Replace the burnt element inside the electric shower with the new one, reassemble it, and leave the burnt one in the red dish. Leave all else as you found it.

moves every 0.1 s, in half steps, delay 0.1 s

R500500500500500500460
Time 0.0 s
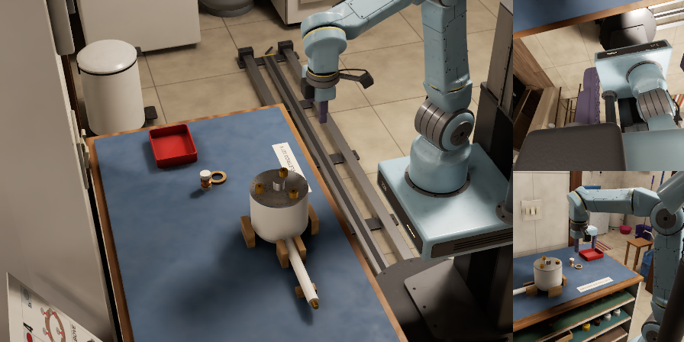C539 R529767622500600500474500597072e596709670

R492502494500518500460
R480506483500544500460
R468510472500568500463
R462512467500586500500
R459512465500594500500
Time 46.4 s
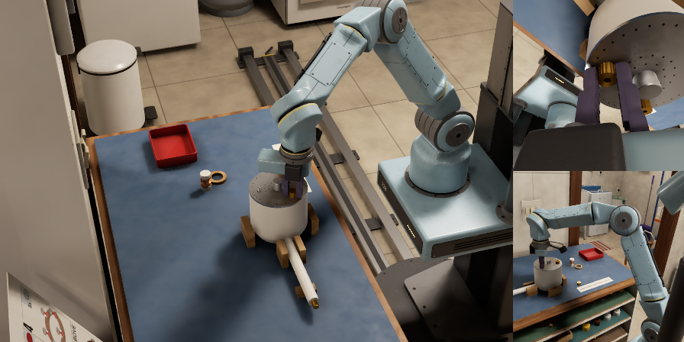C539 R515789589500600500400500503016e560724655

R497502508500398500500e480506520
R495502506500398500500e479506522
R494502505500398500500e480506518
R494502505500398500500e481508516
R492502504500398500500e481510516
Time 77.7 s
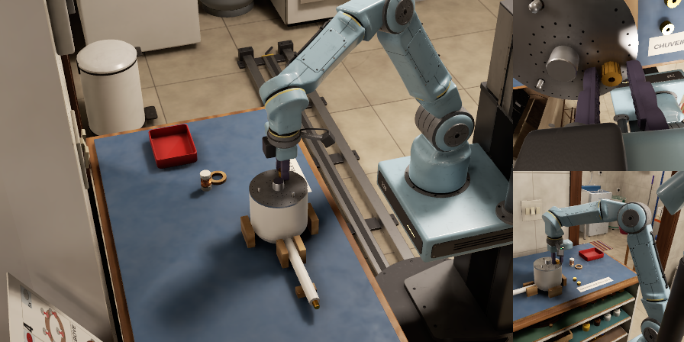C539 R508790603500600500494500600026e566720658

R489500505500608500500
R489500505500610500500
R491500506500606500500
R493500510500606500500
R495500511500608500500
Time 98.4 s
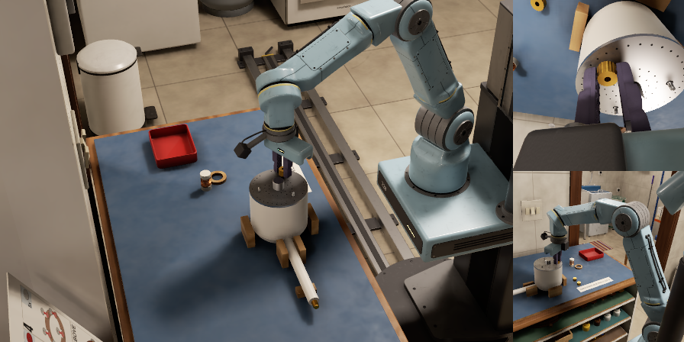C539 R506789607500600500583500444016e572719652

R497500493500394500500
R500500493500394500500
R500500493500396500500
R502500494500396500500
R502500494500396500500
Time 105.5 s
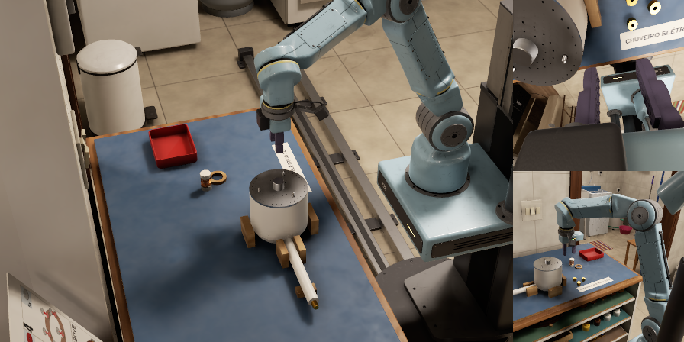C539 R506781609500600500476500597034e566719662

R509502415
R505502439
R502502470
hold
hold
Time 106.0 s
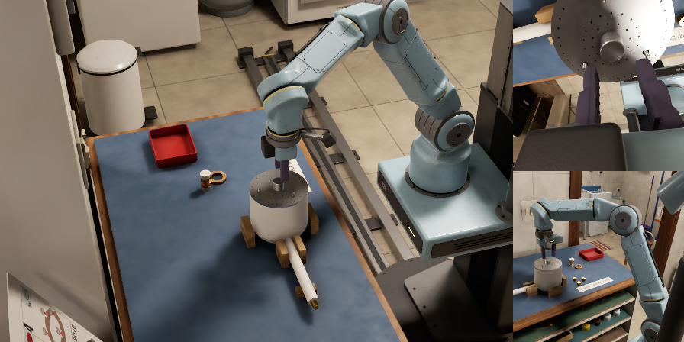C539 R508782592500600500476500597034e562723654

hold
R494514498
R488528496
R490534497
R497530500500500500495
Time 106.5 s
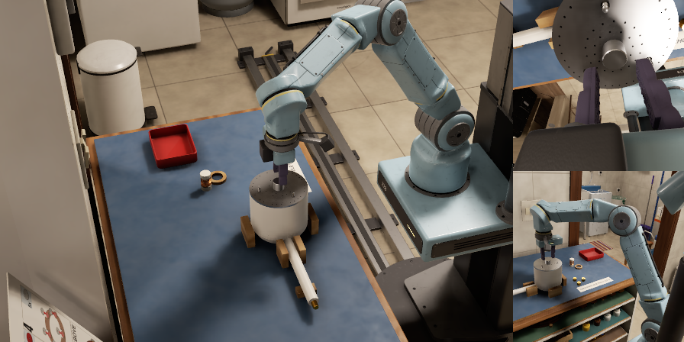C539 R506785592500600500476500597034e560725653

R499520504
R499510509
R500504507
hold
hold
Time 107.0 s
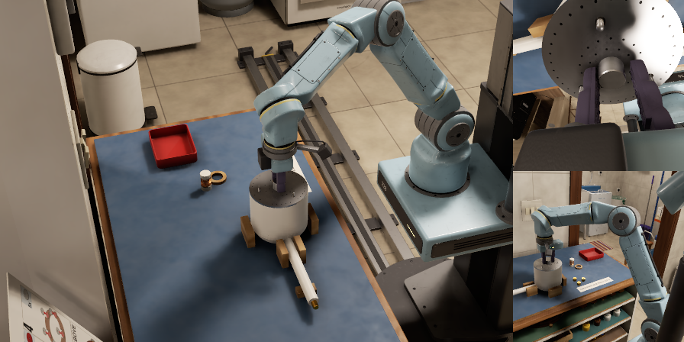C539 R506789593500600500476500597029e560725654

R500500500500500500471
hold
hold
hold
hold
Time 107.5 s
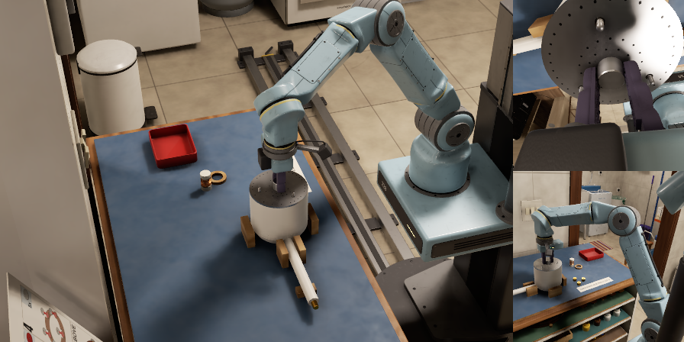C539 R506789593500600500476500597023e560725654

hold
hold
hold
R499472502
R497448508
R488452543
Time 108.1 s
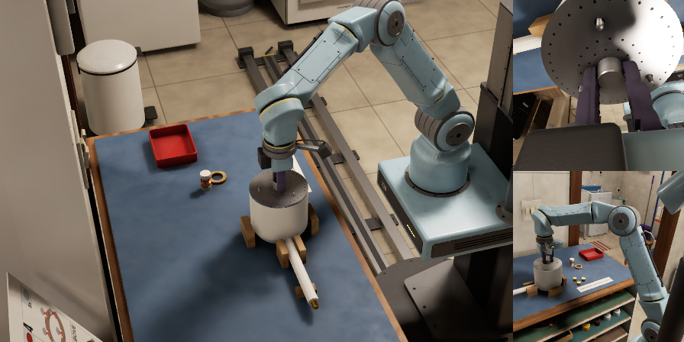C539 R506785593500600500476500597022e561724654

R477470582
R472486608
R471496612
R468504613
R467510614
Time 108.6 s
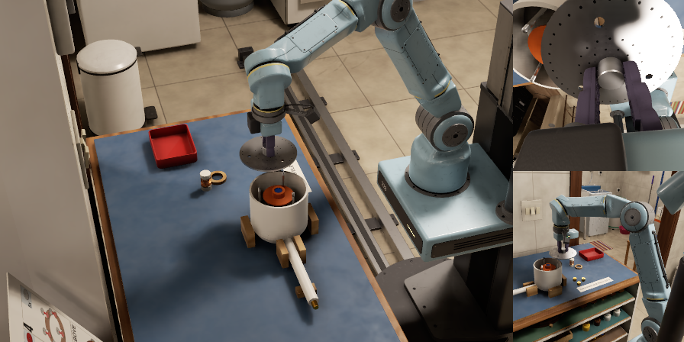C539 R499780618500600500476500597022e565719667

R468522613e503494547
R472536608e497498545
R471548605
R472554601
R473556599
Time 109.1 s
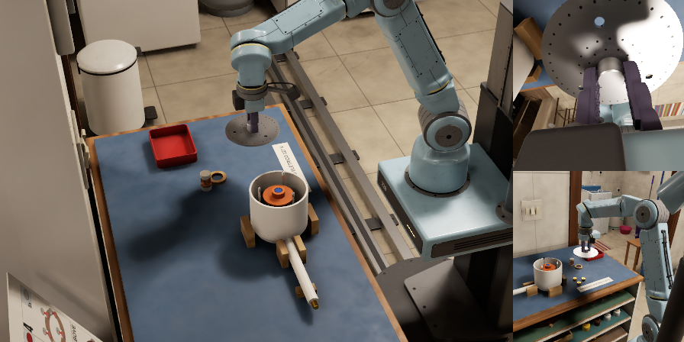C539 R491789648500600500476500597022e564718678

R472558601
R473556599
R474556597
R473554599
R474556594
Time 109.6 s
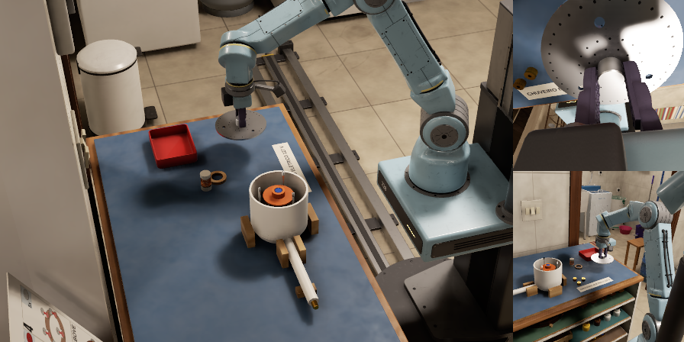C539 R483805675500600500476500597022e557723688

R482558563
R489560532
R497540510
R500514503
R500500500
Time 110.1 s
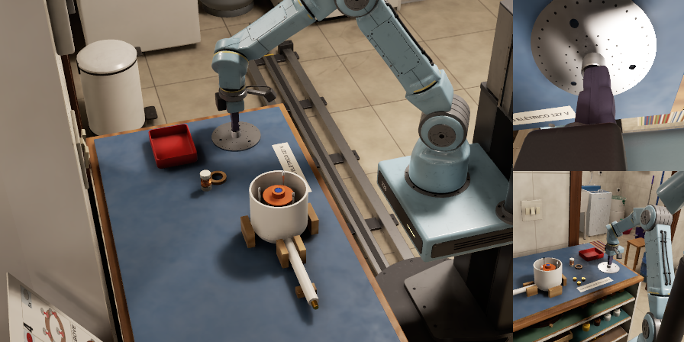C539 R480817687500600500476500597000e552727692

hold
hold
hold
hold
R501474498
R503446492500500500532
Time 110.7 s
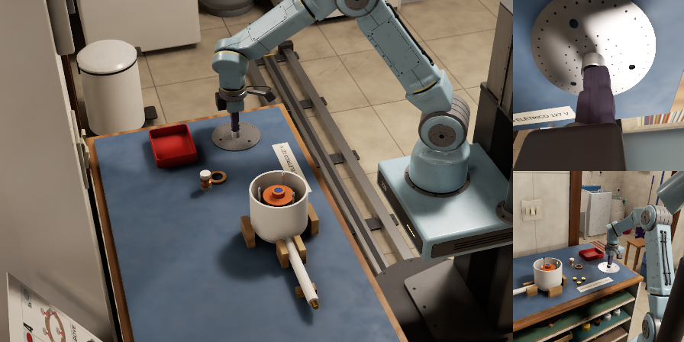C539 R480816687500600500476500597000e553726692

R513436462
R520442428
R527450408
R531454399
R531458396
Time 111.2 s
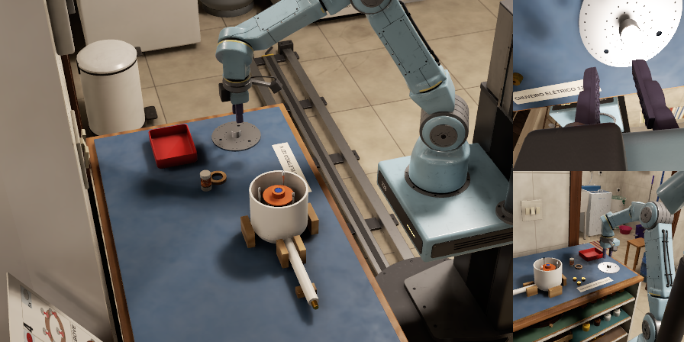C539 R485801671500600500476500597038e561720683

R531458396
R531456396
R531456396
R532460395
R533462393
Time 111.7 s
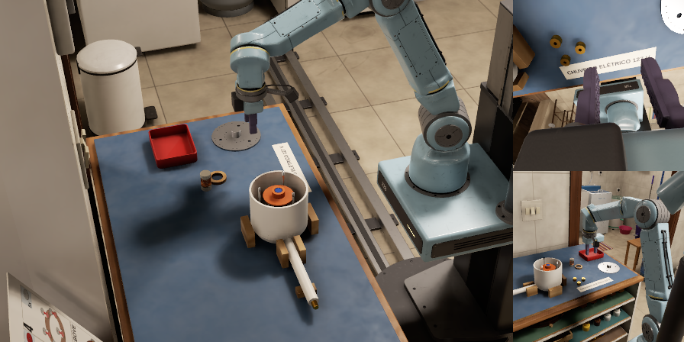C539 R493789642500600500476500597038e566718673

R533472393
R533482393
R532492390
R532498390
R532502395e480518459
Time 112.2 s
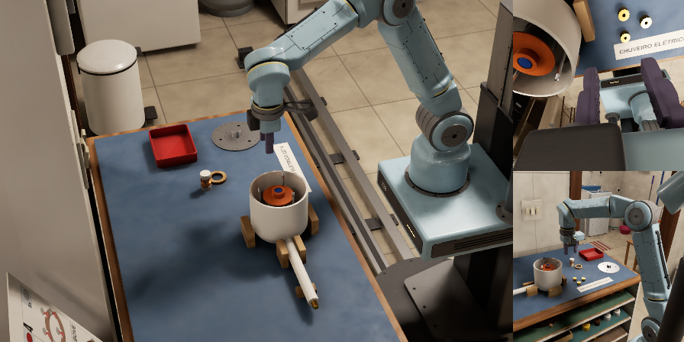C539 R503783612500600500476500597038e565720662

R528502407
R521502426
R515502449
R508500476
hold
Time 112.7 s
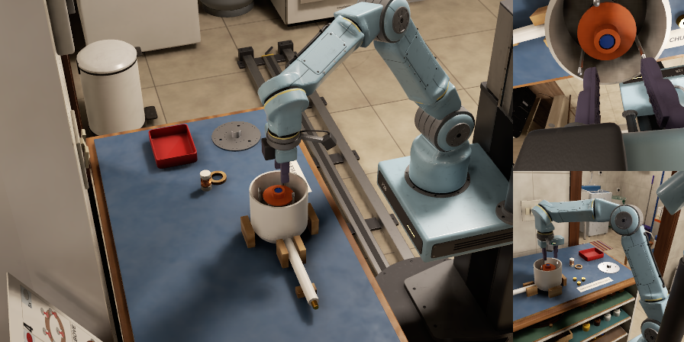C539 R509784592500600500476500597038e562723653

R500500500
hold
R498504499
R491520499
R482538497
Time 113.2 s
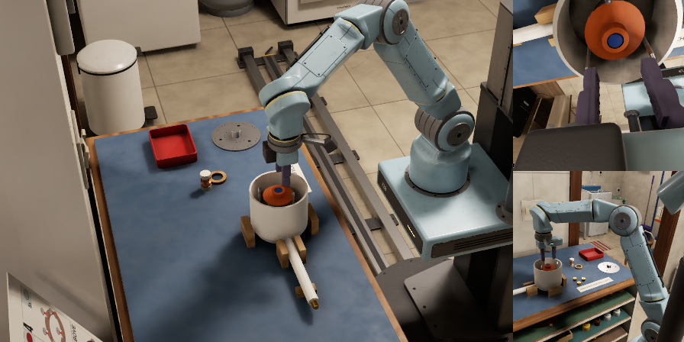C539 R508785592500600500476500597038e561724653

R487546498498500499500
R494542501498500499495
R499528504
R499514509
hold
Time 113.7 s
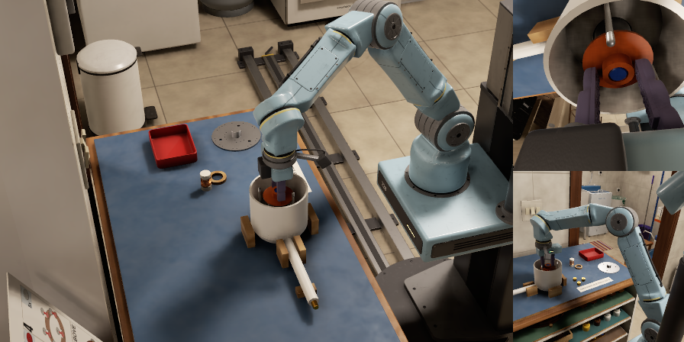C539 R506795592501600499476501597033e558726653

hold
R500500500502500501467
R500500500
hold
hold
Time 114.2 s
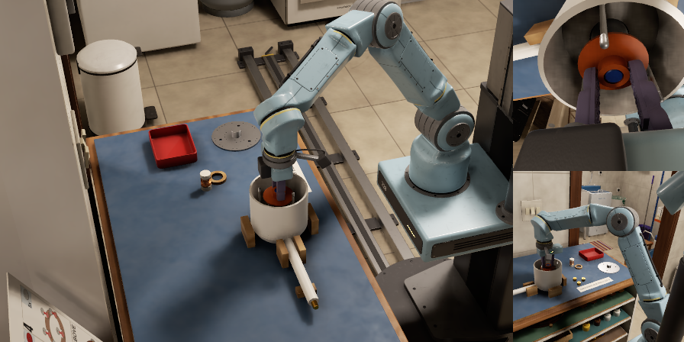C539 R506795593500600500476500597027e559725653

hold
hold
hold
hold
R500470500
R498440503
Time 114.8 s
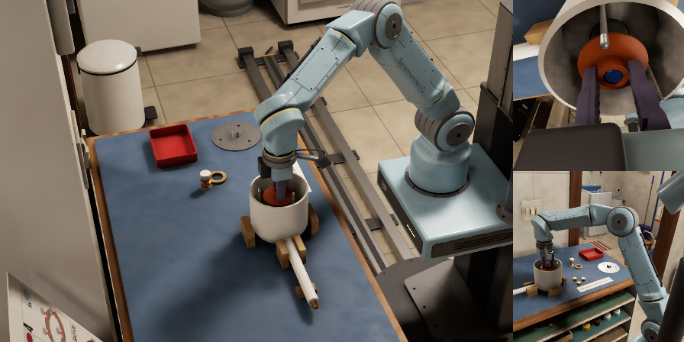C539 R506792593500600500476500597026e559725653

R487430525
R469442549
R453468579
R440490600
R434508608
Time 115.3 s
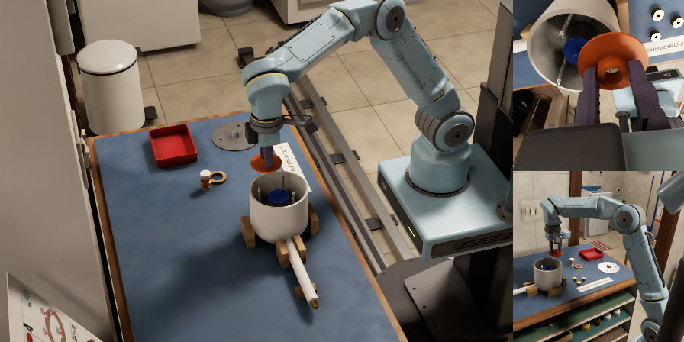C539 R496780609500600500476500597026e560723660

R439522602
R454560578500500500500
R472598546e470514525
R487618518
R496620505
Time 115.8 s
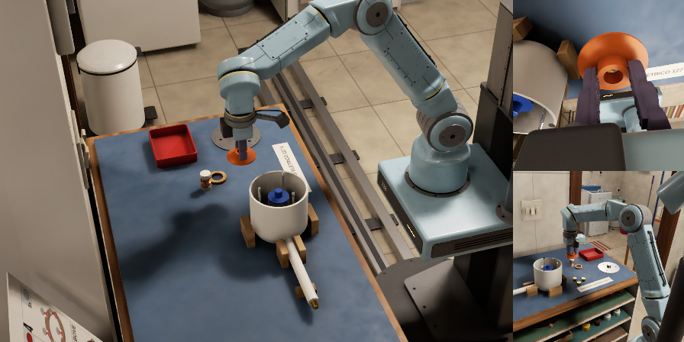C539 R486799626501600499476501597026e553726668

R501606498
R501586498
R500558500
R500534500500500500511
R500516500
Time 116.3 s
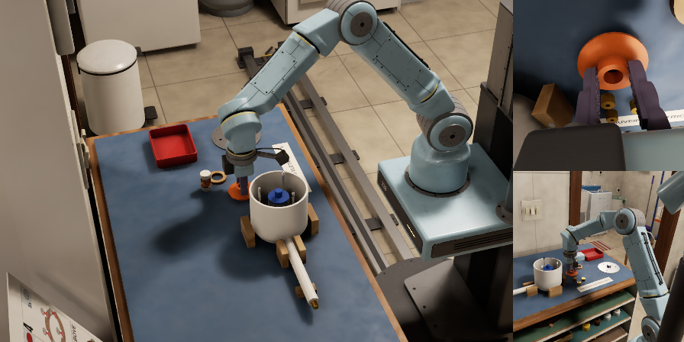C539 R486820626501600500476501597027e546731667

R500504500
hold
hold
hold
R501478496
R502454494500500500518
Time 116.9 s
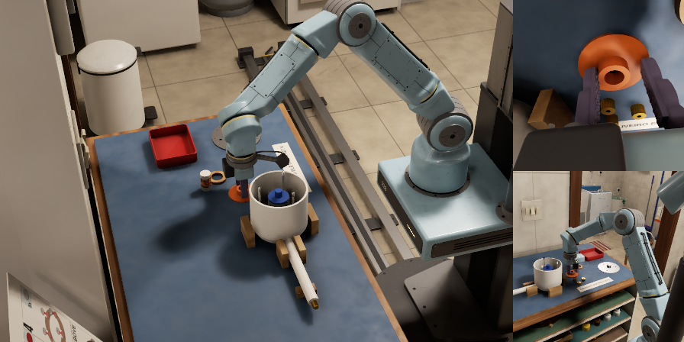C539 R486819626501600500476501597038e546731667

R502426494
R501406498
R502386497
R507384490
R525406462
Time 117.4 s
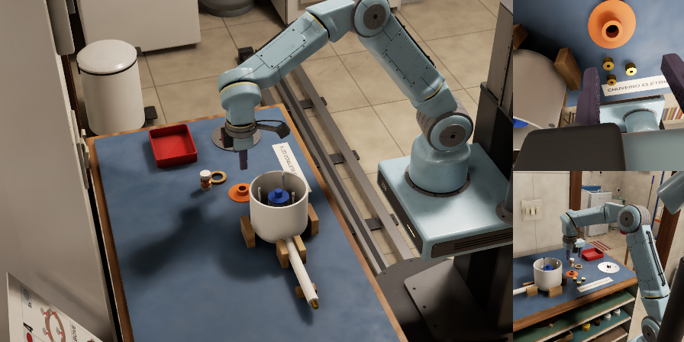C539 R486793624500600500476501597056e555725667

R545434431
R560468407
R564494401
R564504401e510502465
R557506411
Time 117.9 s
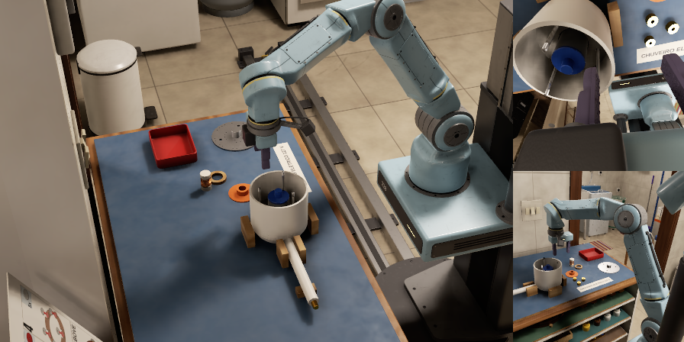C539 R502784601500600500476500597056e560723657

R545504431
R535502449
R516500475
R503502492
hold
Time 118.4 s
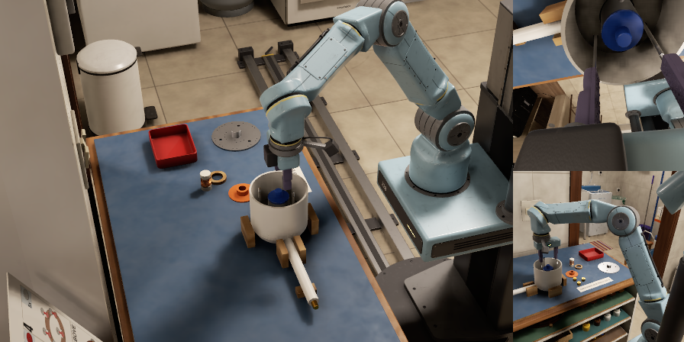C539 R509785590500600500476500597056e561724652

hold
R491518499
R485538497
R488550496
R496550499
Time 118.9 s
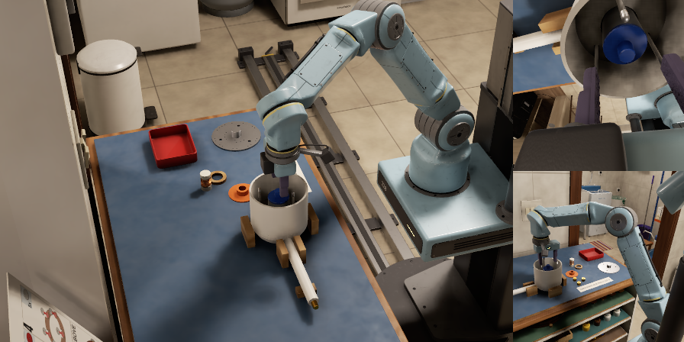C539 R507792589501600500476500597056e559726651

R499550502
R499546502499500502495
R499528504
R499512509
hold
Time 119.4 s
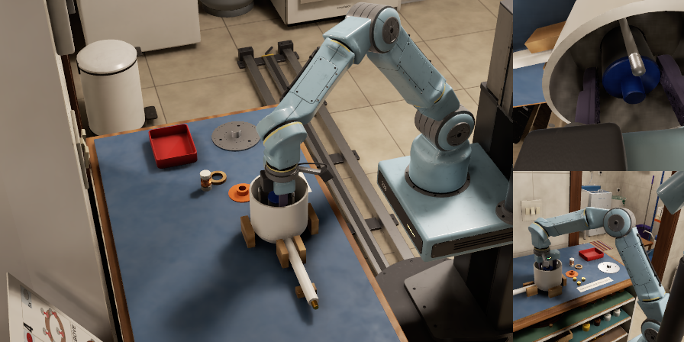C539 R507801590500600499476501597051e557727651

hold
R500498500500500500460
R500500500500500500460
R500500500500500500460
R500500500500500500490
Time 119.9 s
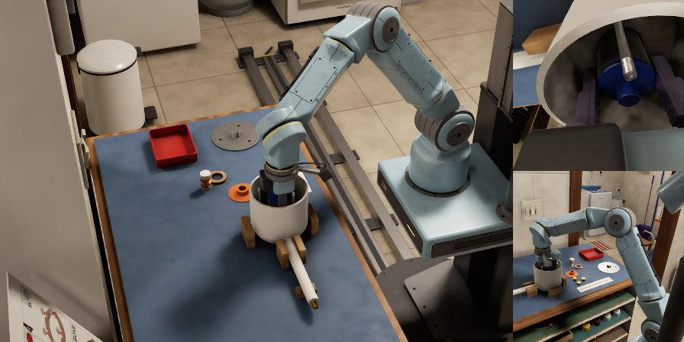C539 R507801590500600499476501597045e557727651

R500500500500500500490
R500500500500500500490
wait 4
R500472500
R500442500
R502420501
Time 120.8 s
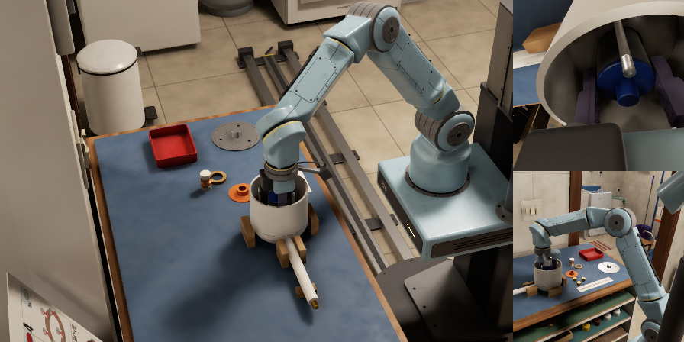C539 R507797590500600499476501597045e559726652

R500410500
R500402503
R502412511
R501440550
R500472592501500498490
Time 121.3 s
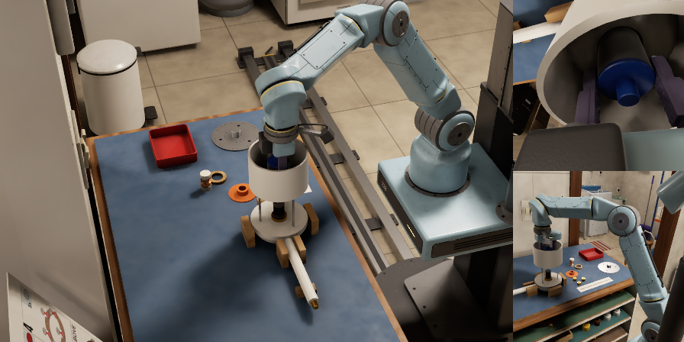C539 R507774592500600499476501597046e564722655

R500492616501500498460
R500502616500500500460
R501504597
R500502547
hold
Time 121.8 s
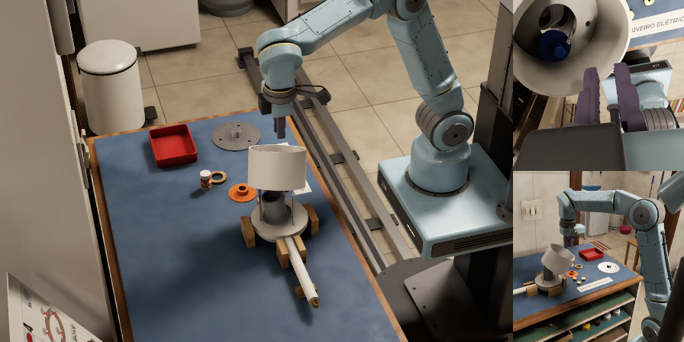C539 R507772620500600499476501597001e574715667

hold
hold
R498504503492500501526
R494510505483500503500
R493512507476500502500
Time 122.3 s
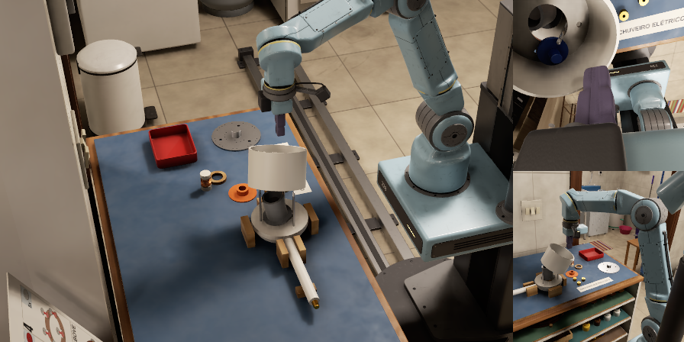C539 R506773620499600495476505597003e575714669

R491514506472500502500
R491516509469500502500
R490516510468498504500
R490514510469498505500
R491514509470500503500
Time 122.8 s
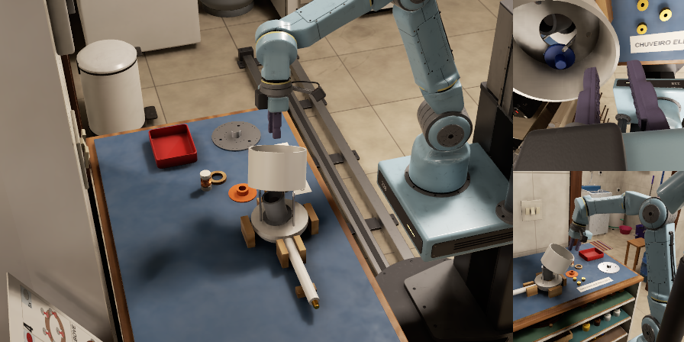C539 R504777622497595468475530592026e578713675

R493512507474500501500
R494508505479500502500
R496504502
hold
R500500500500500500500
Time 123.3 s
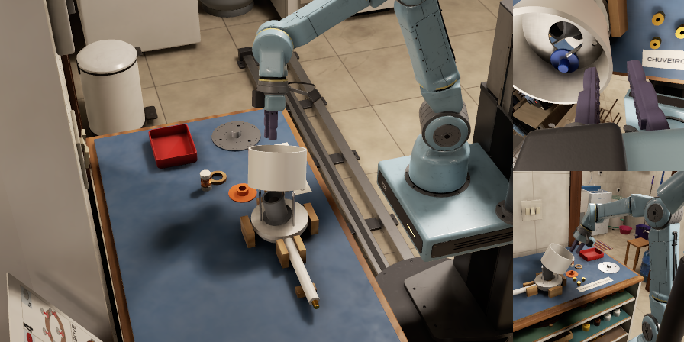C539 R502779624496588452474546585026e578713677

hold
R500502500
R498512496
R499522492498500499500
R497532488
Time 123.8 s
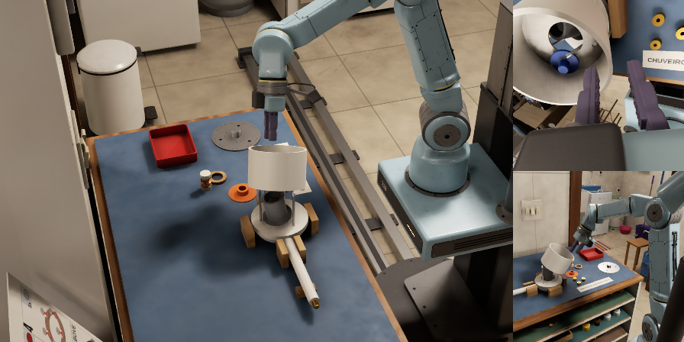C539 R502781623496587452474546585026e577713677

R497536488
R497534488
R497528490498500499488
R496520495
R498512499
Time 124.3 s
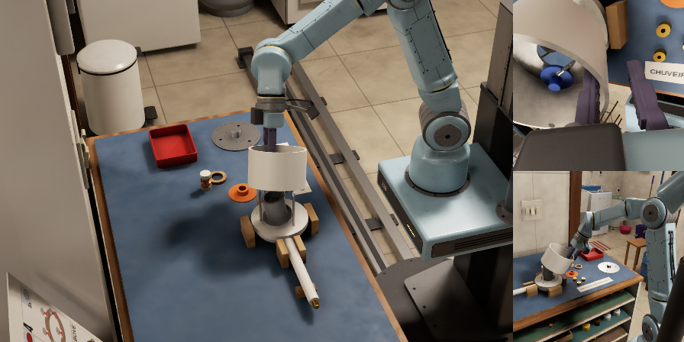C539 R501790620497587450474547584020e572715677

R500504500
hold
R500500500500500500486
R500500500
hold
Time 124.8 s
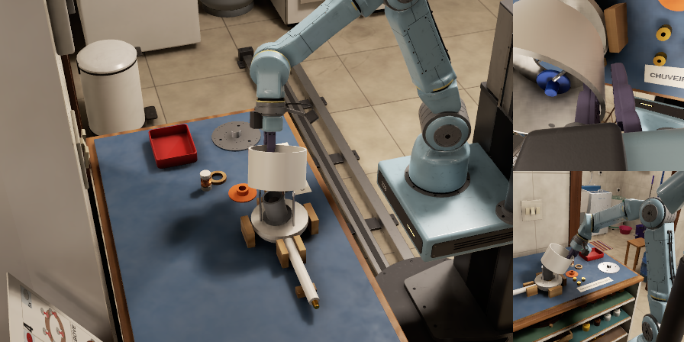C539 R501791620497587450474547584004e572715677

hold
hold
hold
hold
hold
R500496500
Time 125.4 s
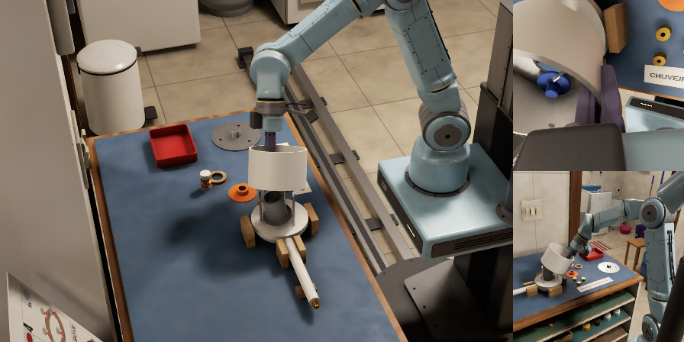C539 R501791620496587451475547585003e572715677

R500492500
R502486501502500501500
R502482501504500501500
R503476500511500498500
R503472500518500498500
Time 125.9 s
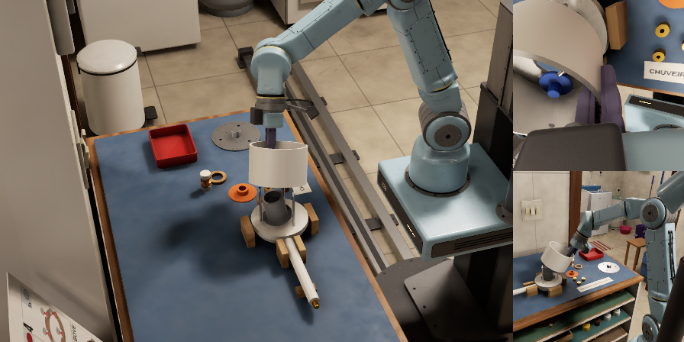C539 R501787620497589455474543587003e574714676

R504468498524500498500
R504466498527500497500
R501466496530500497500
R501466491531500498500
R500468490530500497500
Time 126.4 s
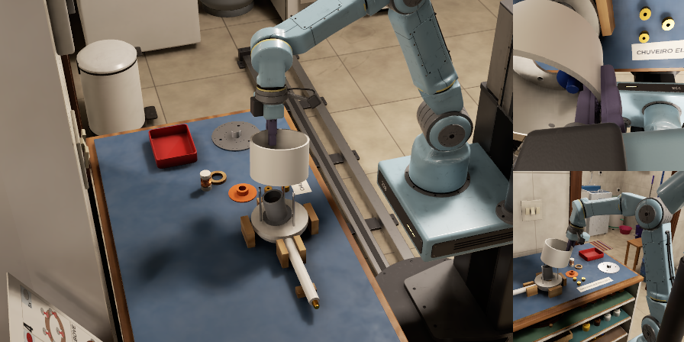C539 R502778619498598480475519595003e573715670

R500470490527500497500
R499474492524500498500
R499480492518500498500
R499488494510500500500
R500496497503500500500
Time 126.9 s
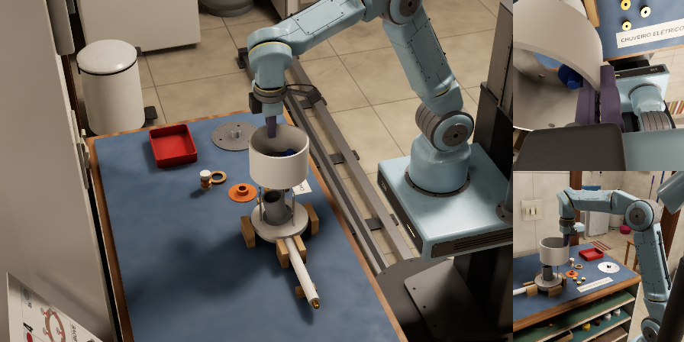C539 R502772617500600500475500597002e569717664

R500498500
hold
R501500506
R502498528
R500496554
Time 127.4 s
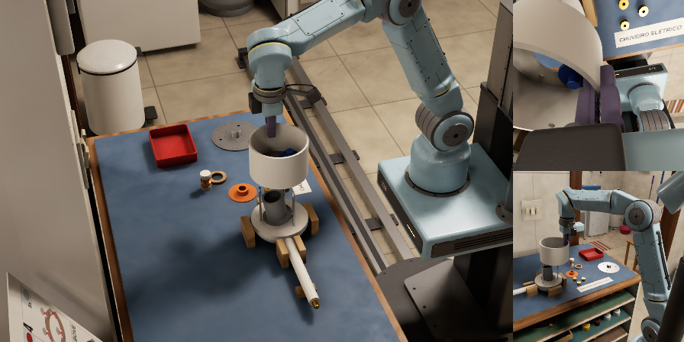C539 R502772620500600500475500597002e570717665

R499498583
R500504599
R501516604
R501534602
R499552593
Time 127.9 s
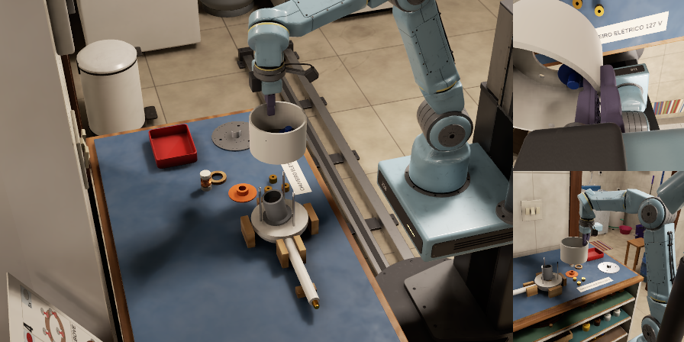C539 R502776645500600499475500597002e578713674

R501562587
R500566582
R500568582
R500568582
R499568576
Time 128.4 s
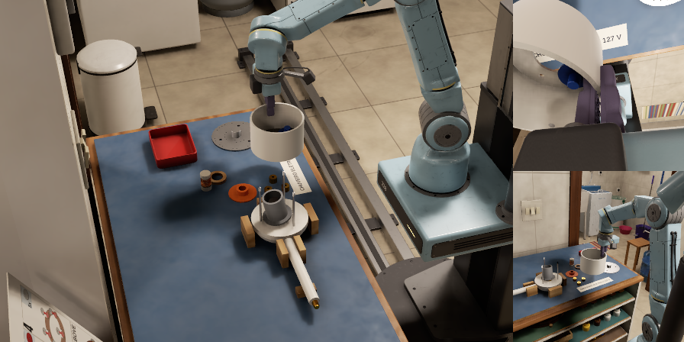C539 R502794669500600500475500597002e578713680

R501566550
R501562523
R501546506
R499532502500500500520
R500516500
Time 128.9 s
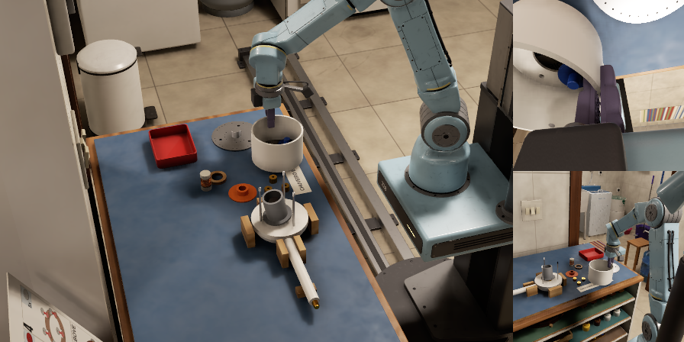C539 R502809676500600500475500597003e572715682

hold
hold
hold
hold
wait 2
R501478496
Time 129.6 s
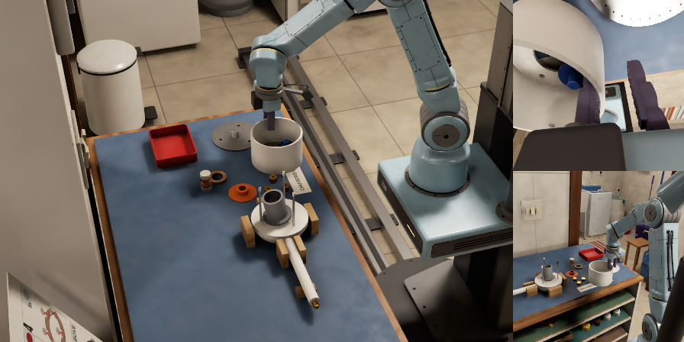C539 R502809676500600500475500597026e572715682

R501454491
R503430492
R501418488501500498532
R502430450
R504456406
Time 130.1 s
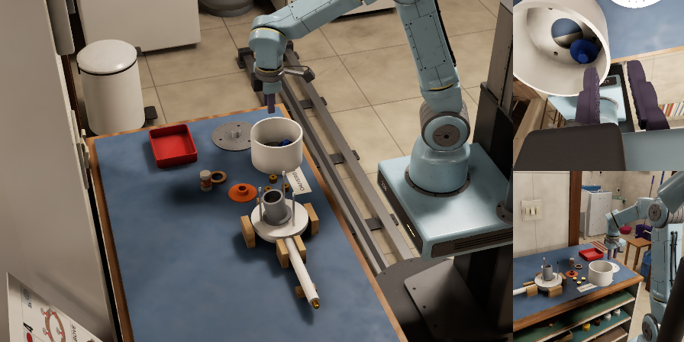C539 R502792670500600500475500597032e579713680

R507470381500500500500
R507476377
R506480376
R505482377
R507484374
